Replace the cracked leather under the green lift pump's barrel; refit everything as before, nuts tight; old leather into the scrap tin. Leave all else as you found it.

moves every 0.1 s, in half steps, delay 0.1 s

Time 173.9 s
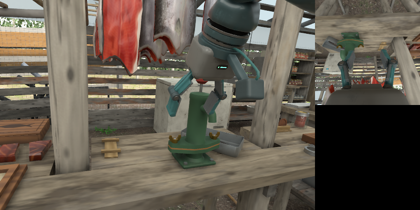C513 R518520340484587547405500468070e547477299

done
